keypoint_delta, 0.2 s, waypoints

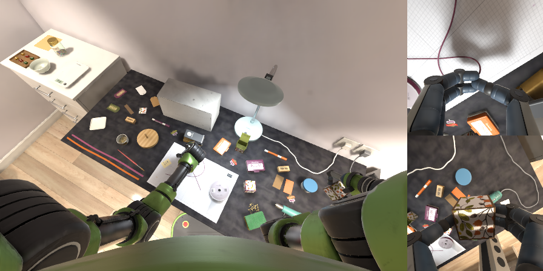R 525 748 146, 3 100 2, 46 0 -89, 50, tips 0 -34 133, 12 34 134, -12 34 134. L -56 971 362, 1 100 -5, -28 5 96, 0, tips 0 3 128, 12 -2 130, -12 -2 130. Base. Head 0 62. Camera 1015, 0 88 47, 100 0 0

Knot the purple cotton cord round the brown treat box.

R500500499506500487493499514t500503499i500497499m500497499 L478464466493499507506501514t500492494i500507495m500507495 B500500500
